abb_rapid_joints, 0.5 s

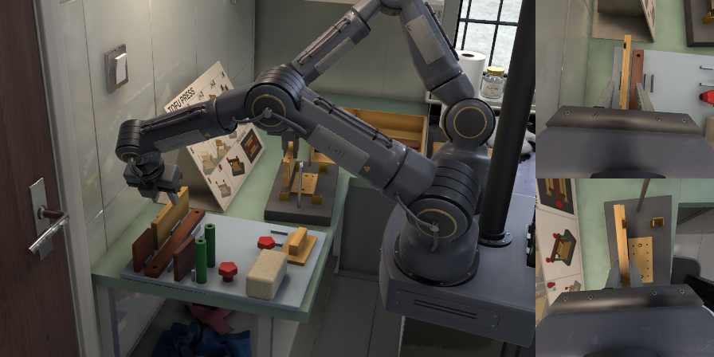R joints -7 38 7 101 -52 60 -55, 480 -198 922, 6 -32 -95, -98 -21 1, 14. L joints -2 62 -15 51 29 68 79, 660 132 913, 6 -55 -83, -99 -11 0, 36. Torso joints 525. Base. Camera 2 1231 1598, 32 -84 -45, -93 -37 3
T_ROB_R: MoveAbsJ [-7.4,38.4,7.0,101.0,-51.7,59.8,-55.0], vmax, fine, tool0;
T_ROB_R: g_MoveTo 13.8;
T_ROB_L: MoveAbsJ [-1.9,62.2,-14.9,51.3,29.3,67.6,79.2], vmax, fine, tool0;
T_ROB_L: g_MoveTo 36.0;
Set_torso [525.2];
Set_base [0.0,0.0,0.0];

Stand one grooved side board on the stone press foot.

T_ROB_R: MoveAbsJ [-7.4,38.7,6.8,101.1,-51.9,59.5,-54.6], vmax, fine, tool0;
T_ROB_R: g_MoveTo 10.0;
T_ROB_L: MoveAbsJ [-2.0,61.9,-14.9,51.7,29.3,67.4,79.0], vmax, fine, tool0;
Set_base [-0.1,0.1,0.0];
